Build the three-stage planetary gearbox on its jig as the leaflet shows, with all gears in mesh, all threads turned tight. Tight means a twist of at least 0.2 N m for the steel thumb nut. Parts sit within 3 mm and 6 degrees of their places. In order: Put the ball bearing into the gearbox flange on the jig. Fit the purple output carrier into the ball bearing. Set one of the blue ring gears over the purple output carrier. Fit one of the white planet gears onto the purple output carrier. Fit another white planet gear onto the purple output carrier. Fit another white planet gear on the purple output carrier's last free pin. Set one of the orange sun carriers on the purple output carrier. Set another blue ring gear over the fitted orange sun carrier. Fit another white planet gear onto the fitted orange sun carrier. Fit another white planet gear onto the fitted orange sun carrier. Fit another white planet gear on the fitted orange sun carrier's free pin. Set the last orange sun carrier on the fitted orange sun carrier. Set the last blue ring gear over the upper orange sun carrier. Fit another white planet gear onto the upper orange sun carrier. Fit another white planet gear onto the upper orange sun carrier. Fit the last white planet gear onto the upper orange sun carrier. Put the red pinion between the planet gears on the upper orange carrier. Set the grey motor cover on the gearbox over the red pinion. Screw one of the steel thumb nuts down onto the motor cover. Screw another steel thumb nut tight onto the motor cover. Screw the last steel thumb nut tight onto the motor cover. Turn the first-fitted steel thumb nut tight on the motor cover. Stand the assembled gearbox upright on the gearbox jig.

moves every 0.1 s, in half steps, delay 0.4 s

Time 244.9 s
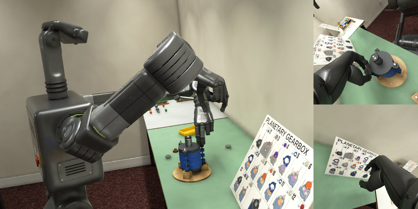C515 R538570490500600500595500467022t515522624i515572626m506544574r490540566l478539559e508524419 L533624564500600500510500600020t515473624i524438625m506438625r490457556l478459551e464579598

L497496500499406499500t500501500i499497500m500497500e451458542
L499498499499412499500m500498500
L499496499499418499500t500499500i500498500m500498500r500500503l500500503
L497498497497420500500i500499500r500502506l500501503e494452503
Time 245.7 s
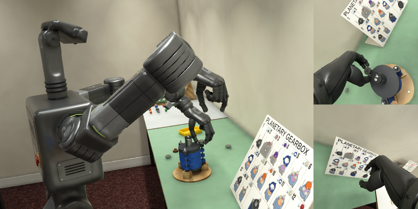C515 R538570490500600500594500467022t515522624i515572626m506544574r490540566l478539559e508524419 L533624565500600500410500544028t515476624i524432626m506432626r490458558l478459552e446570617

L497498497500386500500
L497498497500380500500t502501500r500499502e571492429
L499496499501386499500l501500501
L497498500501396501500
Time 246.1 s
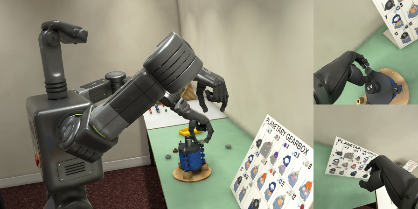C515 R538570490500600500595500467022t515522624i515572626m506544574r490540566l478539559e508524420 L533623565500600500401500486027t514474624i524432626m506432626r490461563l478460556e448564615

L494502500500420503500l500500501
L497498500500458503500l500501501
L496498502501486501500
hold
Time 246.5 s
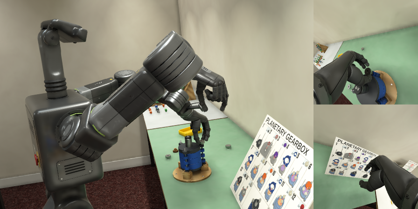C515 R538570490500600500594500467022t515522624i515572626m506544574r490540566l478539559e508523419 L533623565501600500440500420028t515475624i524432626m506432626r490460565l479460558e461562603

hold
L497498500500502500500t500498500i500503500m500503500
L499500501500504500500t500495500i500506500m500506500
L499498501500506500500
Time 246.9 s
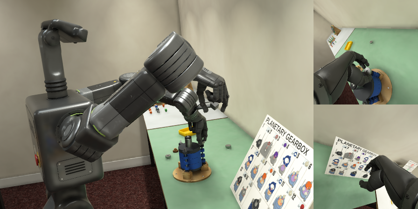C515 R538570490500600500594500467022t515522624i515572626m506544574r490540566l478539559e508524420 L533623565500600500464500407028t515475624i524432626m506432626r490460566l478461559e466564595

L497498500500510500500t499500500i500506500m500506500
L497498500499516499500t500501500i500502500
L497498500499526499500t500494499i499503499m500503499
L497498500500546500500t501488497i499504498m500503497r500500498l501499498e475486532
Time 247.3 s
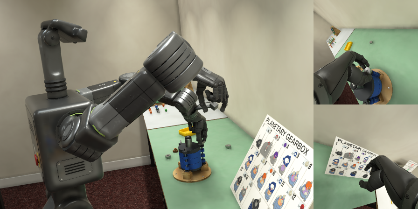C515 R538570490500600500595500467022t515522624i515572626m506544574r490540566l478539559e508524419 L533623565500600500463500407024t515474624i524435626m506434626r490460566l478461559e466564595

L497498500500568500500t501485496i499505498m500504497r500500497
L497498500500588500500t500487497i499506498l501499497
L499498501499600499500i499507498m500506498r500500497
L499498501499606499500r500500497l500500498e436500561
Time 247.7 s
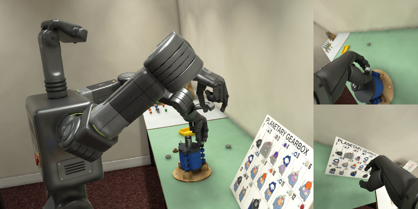C515 R538570490500600500595500467022t515522624i515572626m506544574r490540566l478539559e508524420 L533623565500600500449500414020t515473625i524438626m506438626r490460566l478461559e465564598

L497498500500606500500l500500498
L497496500500598500500r500500497l500500498e460498533
L497498500499586499500
L497498500499580499500r500499497l500499498
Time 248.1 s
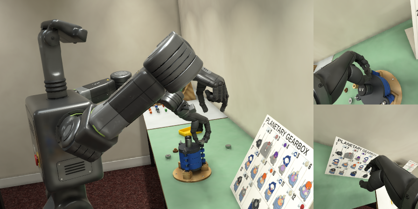C515 R538570490500600500595500467022t515522624i515572626m506544574r490540566l478539559e508524419 L533624565500600500413500451019t516472624i524438625m506438625r490460563l479460556e455563608

L497496500499578499500
L497498500500578500500
L497496500500582500500r500499498l500499498e517558488
L497498500500588500500e529580475
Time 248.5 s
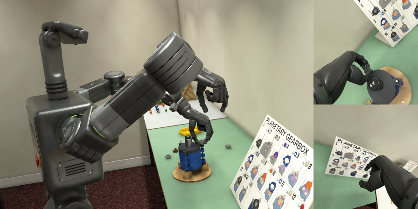C515 R538570490500600500595500467022t515522624i515572626m506544574r490540566l478539559e508524419 L533624565500600500403500524019t516471624i524437625m506438625r490460559l479460554e447563616

L497498500499594499500
L497498500499600499500r499498499
L497498500501604499500
L496498499501596499500
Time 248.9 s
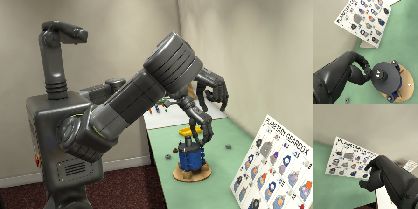C515 R538570490500600500595500467022t515522624i515572626m506544574r490540566l478539559e508524419 L533623565499600500430499572019t516472625i524437625m506438625r490459557l478459552e447571616

L496496499500578500500e561482428
L496496502500546500500
L496496502
hold
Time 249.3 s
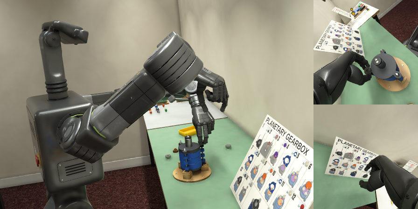C515 R538570490500600500595500467022t515522624i515572626m506544574r490540566l478539559e508524419 L533624565500600500483500598019t515471624i524437626m506438625r490457556l478458551e458580606

hold
L497498503500484500500t500489497i499506498m500505498
L499498501500464500500t500495499i500503499m500502499
L497498503500430500500t501500500i500499500m500499500e446504565
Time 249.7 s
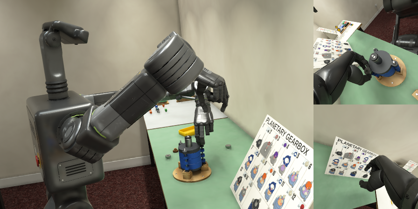C515 R538570490500600500595500467022t515522624i515572626m506544574r490540566l478539559e508524419 L533624564500600500519500598019t515472625i524438625m506438625r490457556l478458551e465577597

L497498503500402500500t501501500
L497496503500394500500t501502500i499498500m500498500
L497498500499400499500t501503500i500498500m500498500e440470556
L500498500500408497500t500503500i500497500m500498500
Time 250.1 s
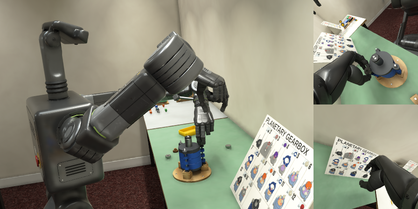C515 R538570490500600500595500467022t515522624i515572626m506544574r490540566l478539559e508524419 L533624564500600500508500600019t514472624i524438625m507438625r490457556l478458551e463578600

L499498499499414499500i500497500
L499496499499420499500m500498500e482454513
L497498500500420500500t500499500r500501502l500501501e497448500
L497498500500418500500r500502506l501502505
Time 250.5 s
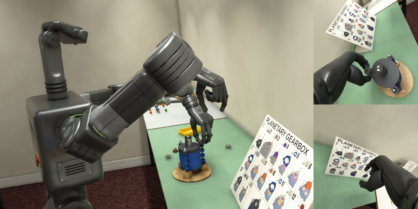C515 R537570490500600500595500467022t515522624i515572626m506544574r490540566l478539559e508524419 L533624565500600501437499578025t515475625i524435626m507435626r490457556l478458551e450576614

L499498499500418500500r500502504l500502504
L500498500500410500500r500502507l501501506
L499498499500398500500e544484462
L499498499500388500500l501500504
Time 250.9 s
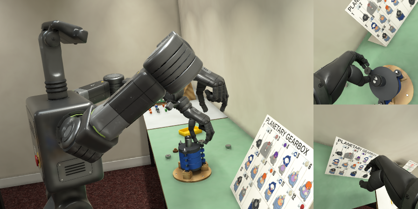C515 R538570490500600500594500467022t515522624i515572626m506544574r490540566l478539559e508524419 L533624565500600501405500532028t515475625i524432626m507433626r490457557l478459551e446566617

L497496497500382500500r500500502
L497498500500386500500e569500425
L497498500500396500500
L497498500501424501500
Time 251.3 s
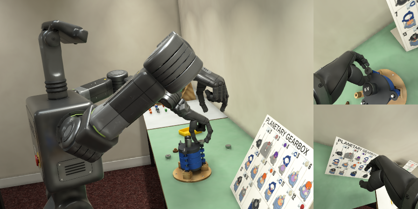C515 R538570490500600500595500467022t515522624i515572626m506544574r490540566l478539559e508524420 L533624565499600500405499468027t514474624i524432626m507432626r490460564l479460558e451562613

L496500499501462501500
hold
L496498502500498500500
hold
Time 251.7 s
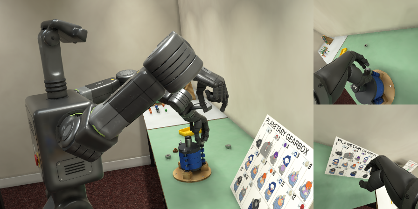C515 R538570490500600500594500467022t515522624i515572626m506544574r490540566l478539559e508524420 L533623565501600499445500416028t515475625i524432626m507432626r490460566l479461559e463562599

Lt500496500i500504500m500504500
L499498501500502500500t500494500i500506500m500506500
L499498501500504500500t500494500i500506500m500506500
L499498501500508500500t500500499i500506500m500506500
